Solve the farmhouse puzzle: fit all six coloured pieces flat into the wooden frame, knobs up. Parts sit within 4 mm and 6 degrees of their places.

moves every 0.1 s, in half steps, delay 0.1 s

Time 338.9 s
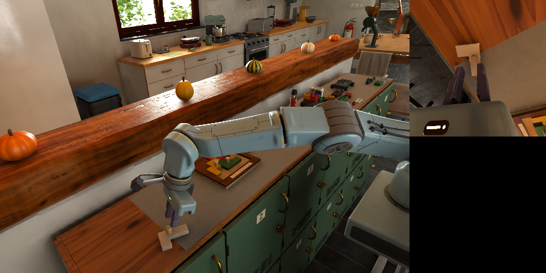C528 R468627370473595486453500589025e563571374

R500502500
hold
hold
R500508500
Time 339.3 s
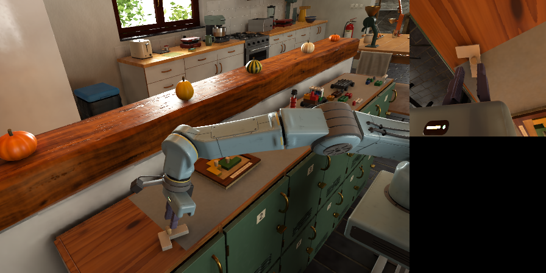C528 R468628370472595486453500588025e563572374

R499518499e497514491
R496528498
R493530496
R493526498
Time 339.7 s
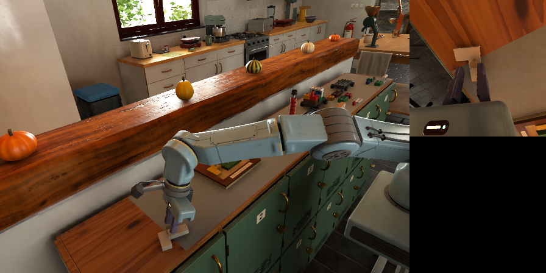C528 R467632370472595486453500588025e562574373

R494518497
hold
R500502500
hold
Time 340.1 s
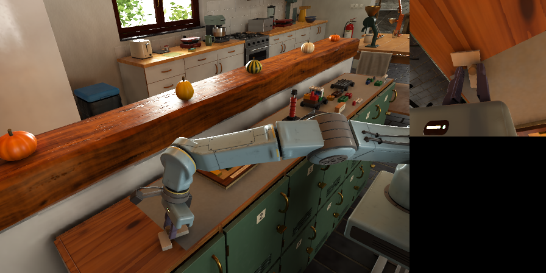C528 R466635369472595486453500588025e561577373

hold
R500500500500500500487
hold
hold
hold
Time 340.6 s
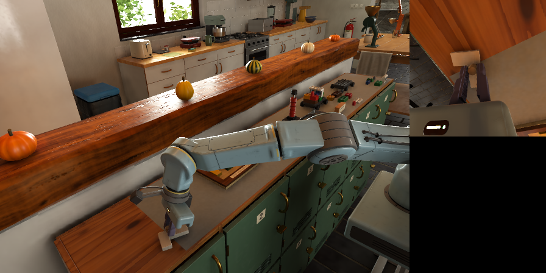C528 R466635369472595486453500588014e561577373

R500500500500500500496
hold
R500500500500500500496
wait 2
R504484502
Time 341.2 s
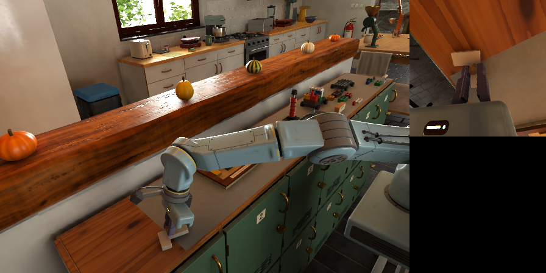C528 R466635369472595486453500588014e561577373

R511466506500498500500
R522448515500486500500
R532442525500470500500
R540448537500450500500
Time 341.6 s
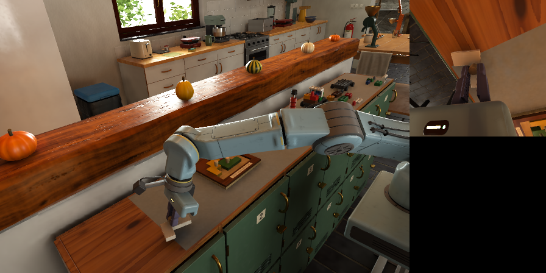C528 R470627371473595484447500585014e563571374

R544464541501432499500
R544478544501424499500
R541486544499424499500
R542492545499426499500
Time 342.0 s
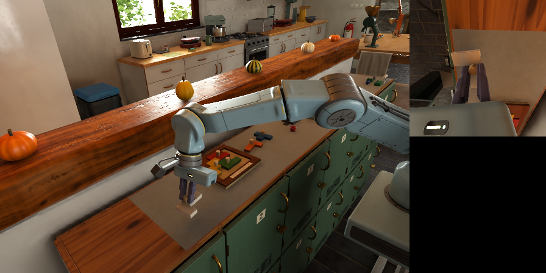C528 R479620380485595473412499548014e567559383

R542496548500424500500
R544498547501424499500
R542498548501424499500
R542500551500424500500
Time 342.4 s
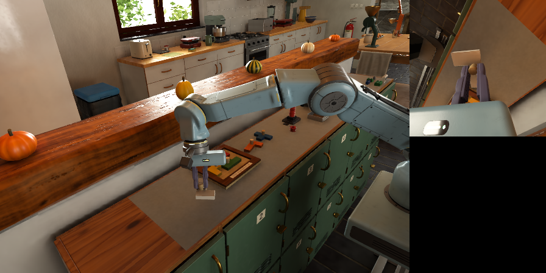C528 R489619390502595469400500492014e567556394

R542502551500424500500
R542502551501424499500
R541500550503424500500
R541500552501424501500
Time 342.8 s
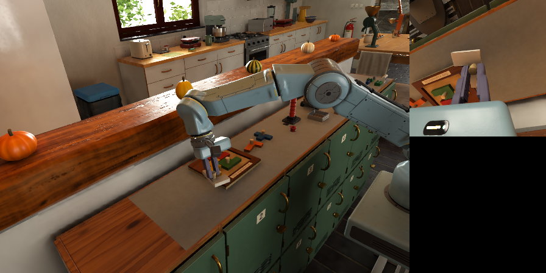C528 R498619402519595476421500439014e567555402

R541500552500424500500
R539502551501426499500
R539502551501424499500
R541498552500422500500
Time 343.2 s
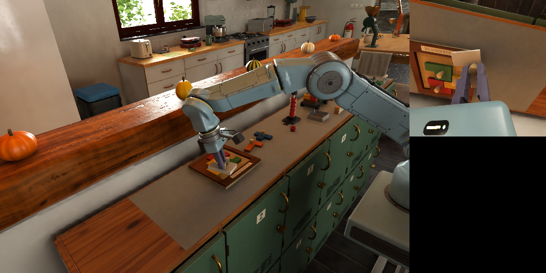C528 R507619413529595490467500405014e570551407

R539500554501424501500e525466507
R536500551501426501500
R536500551500424500500
R536500554500422500500
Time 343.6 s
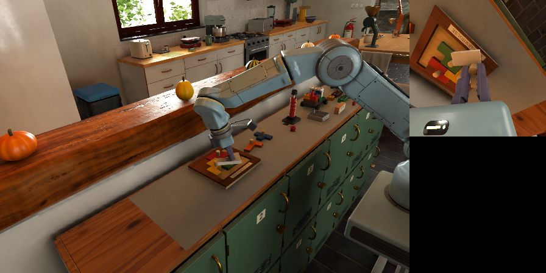C528 R515619424530595508525500403014e575544410

R536502554501426501500
R538506552501434501500
R538510552500448500500
R531522545500466500500
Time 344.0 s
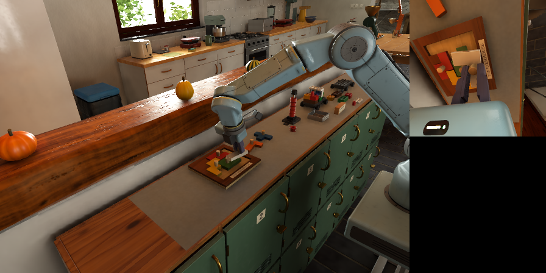C528 R524620437522595522571500430014e584536414

R522532529500484500500
R511536515500494500500
R504528504
R500516500
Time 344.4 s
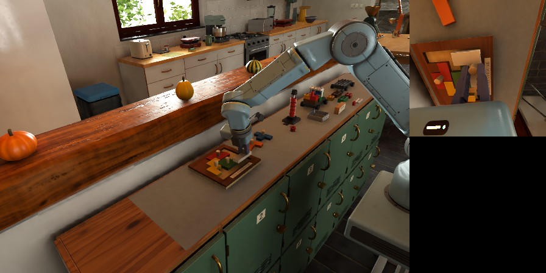C528 R528626442519595524579500438014e586534417

hold
hold
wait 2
R500502500
R500504500
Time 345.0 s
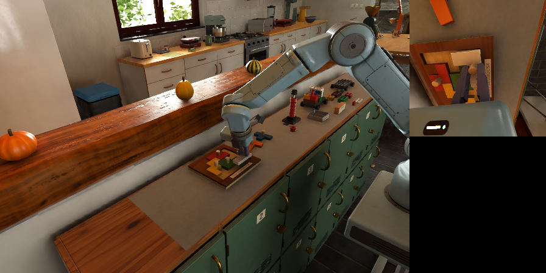C528 R528628442519595524579500438014e585535418

R500504500
R500506500
R500508500
R500510500
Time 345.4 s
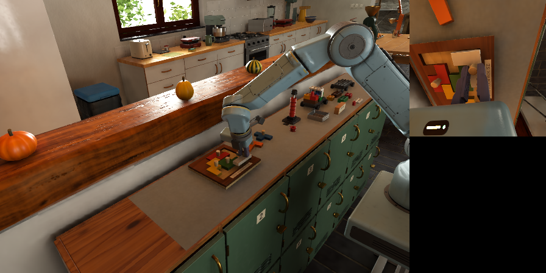C528 R528629442519595524579500438014e585535418

R500510500
R500510500
R500510500
R500510500
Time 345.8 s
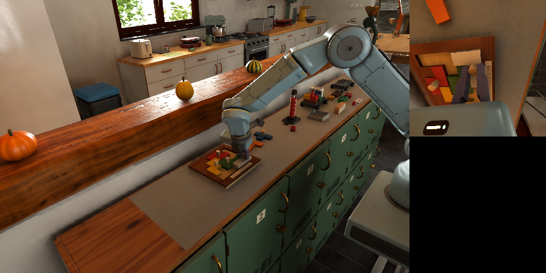C528 R528632442519595524579500438014e584536418

R500508500
R500506500
hold
R500502500
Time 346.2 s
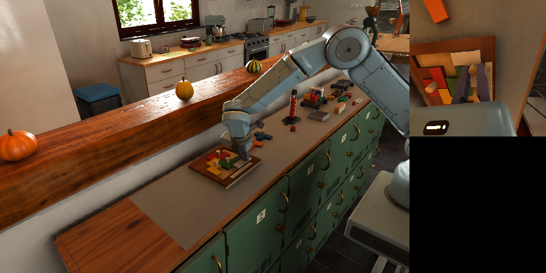C528 R528633442519595524579500438014e583537418

hold
hold
R500502500500500500511
hold
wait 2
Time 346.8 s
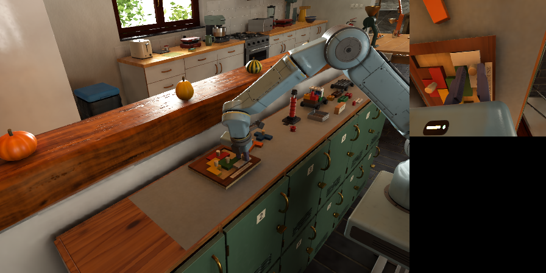C528 R528633442519595524579500438025e583537418

hold
hold
R497484494
R496468493
R500458506497502503500
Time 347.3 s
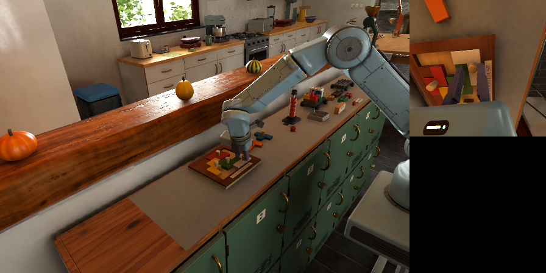C528 R527631441519595524579500438025e584537418

R509458527494504505500
R522466559488510511500
R532482582481514515500
R539496598478514518500
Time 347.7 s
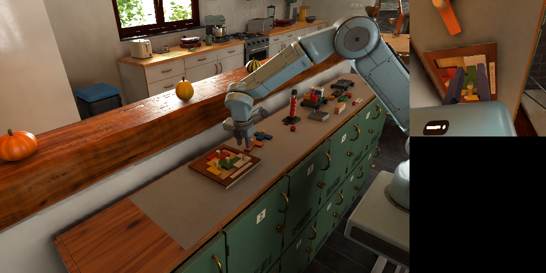C528 R530623450514598517575500434025e590532422

R542504598480514519500
R535512582485514516500
R526520563490510512500
R516522540493506507500
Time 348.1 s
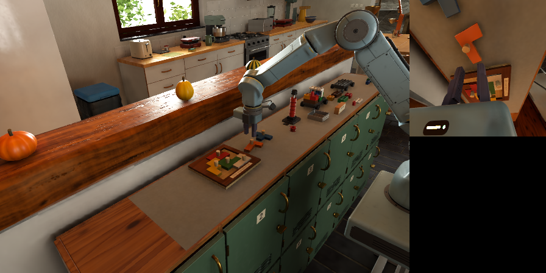C528 R539625469503600503568500427025e599530436

R508520520
R503514506499500501500
hold
hold
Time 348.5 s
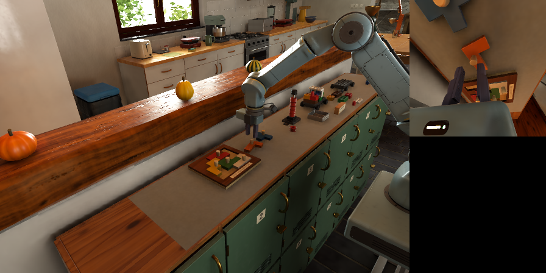C528 R540628473500600500567500426025e600532442

hold
R500508500
R500518500
R499526499
R499528499
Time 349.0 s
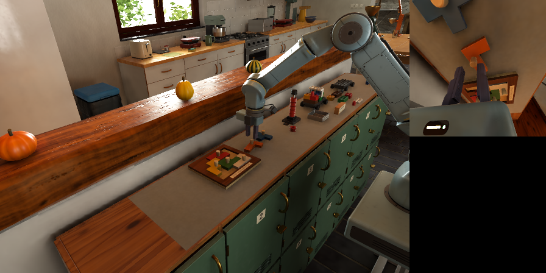C528 R540630473500600500567500426025e600532442

R500524500
R500518500
R500510500
R500502500
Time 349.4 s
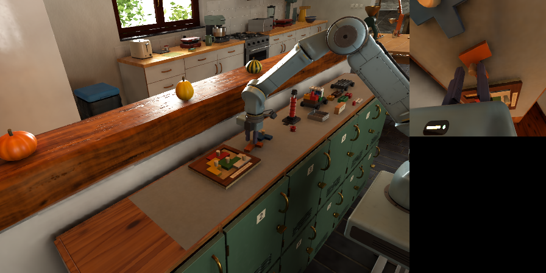C528 R540635473500600500567500426025e598534443

hold
hold
R500500500500500500487
hold
hold
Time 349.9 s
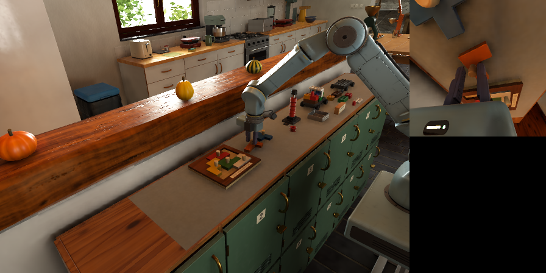C528 R540636473500600500567500426018e598535444

hold
R500500500500500500496
hold
hold
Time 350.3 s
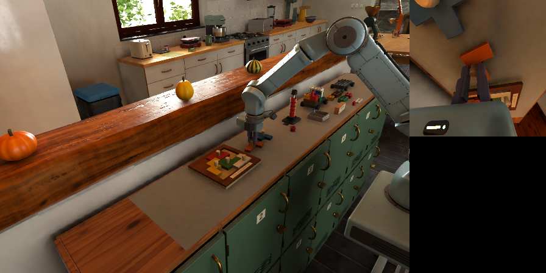C528 R540636473500600500567500426014e597535444

R500484500
R500468500500502500500
R499458499500514500500
R493456496500530500500
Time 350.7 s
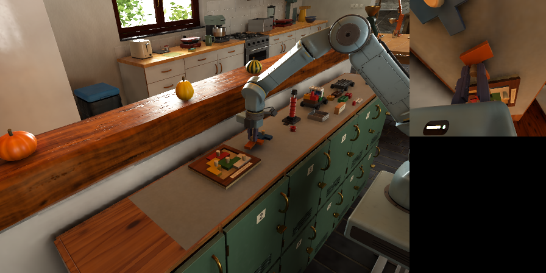C528 R540631473500600500565500424014e599533443

R486456491500550500500
R479464487500564500500
R472472482500570500500e479498462
R467478476499572499500
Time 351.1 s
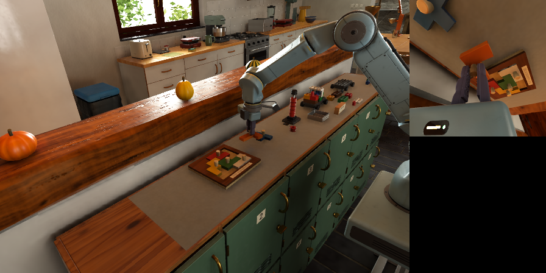C528 R537622471500600500530500404014e599530437

R464486473499570499500
R464494476500570500500
R463498475500572500500
R461502473500572500500
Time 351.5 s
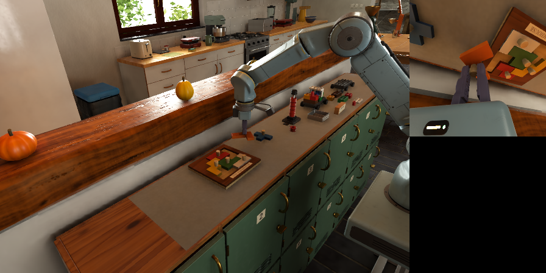C528 R529620465500600500476500403014e593532430

R463504475500572500500
R464504476500570500500
R464506476500566500500
R468512478500556500500
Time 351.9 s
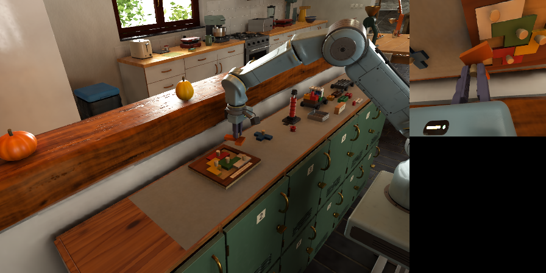C528 R520620460500600501429500430014e586536423

R477524484499538501500
R485536490499520501500
R492534497500508500500
R497526497
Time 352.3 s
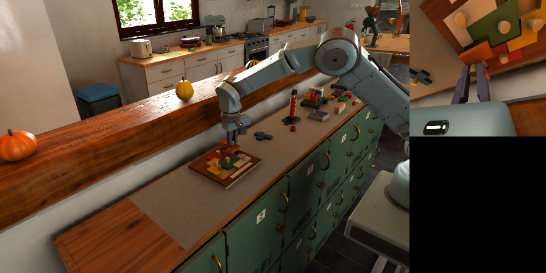C528 R516626457500600500414500449014e581540420

R500514500
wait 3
R500500500
R499502501
R499506501
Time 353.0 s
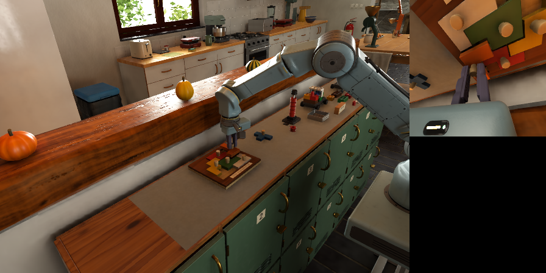C528 R516629457500600500414500450014e579542420

R500508500
R500510500
R500510500
R500512500
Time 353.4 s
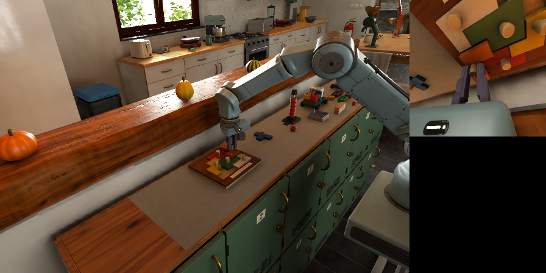C528 R515630457500600500414500449014e579542420

R500510500
R500510500500502500500
R500508500
R500506500
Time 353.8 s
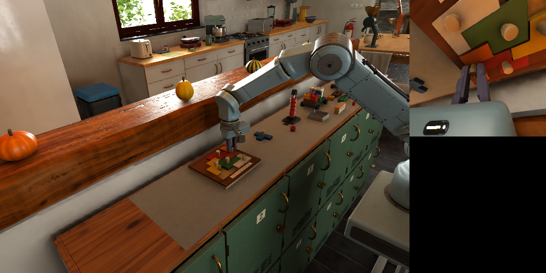C528 R515633457500600500413500450014e578543420

hold
hold
R500500500
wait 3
R500500500500500500511
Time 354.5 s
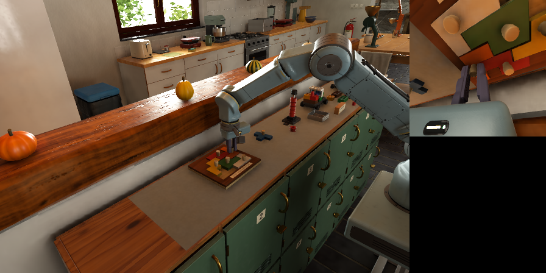C528 R515633457500600500413500450014e578543420

hold
hold
hold
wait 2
R500486500
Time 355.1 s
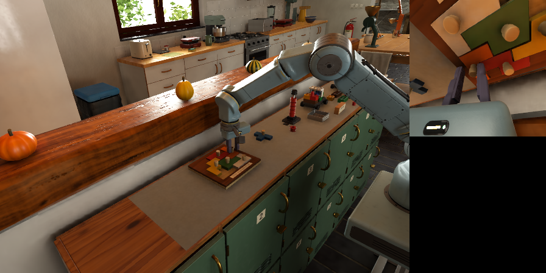C528 R515633457500600500413500450025e578543420

R500470503
R512460513500494500500
R532460528499488499500
R555466550500478500500
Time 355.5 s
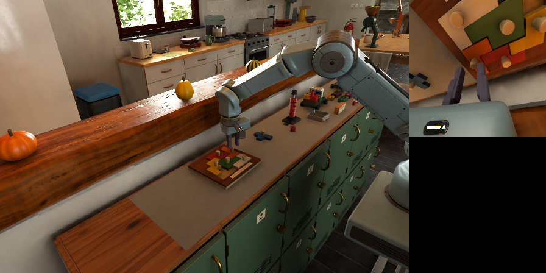C528 R516628458500600500414500449025e580541421

R573480566500470500500
R584490575500466500500
R584498575500464500500
R582502574500464500500
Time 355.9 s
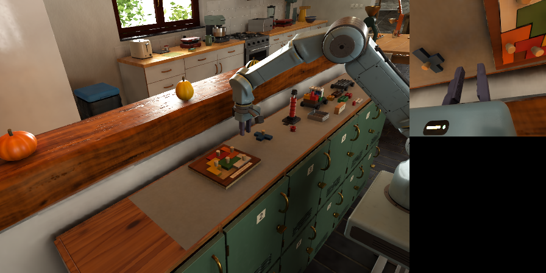C528 R531623471500600500427500432025e590534429

R580508571500466500500
R567514560500474500500
R552520547501482499500
R533522529501490499500
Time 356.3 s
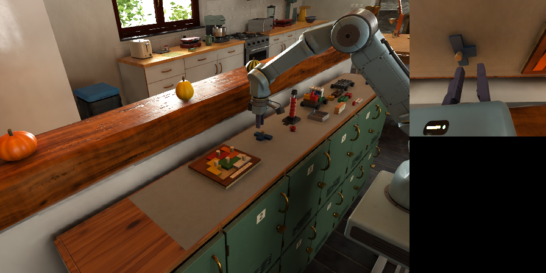C528 R548624486500600500446499416025e599531438

R515518513500496500500
R505512506
hold
hold
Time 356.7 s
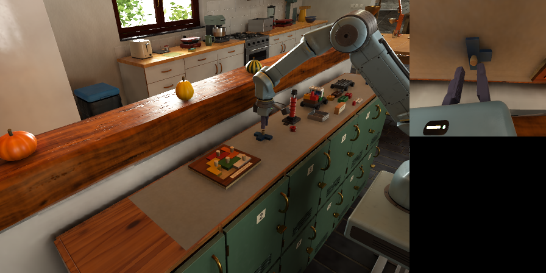C528 R553628491500600500450500413025e600532442

hold
R499508499
R496518498
R496526498
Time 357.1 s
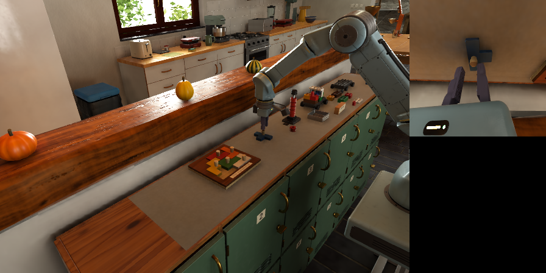C528 R553629490500600500450500414025e600532442

R499530499
R500524500
R500516500
R500508500
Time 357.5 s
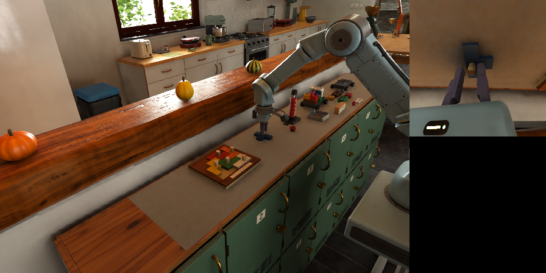C528 R552635490500600500450500414025e598534443

hold
hold
R500500500500500500487
hold
hold
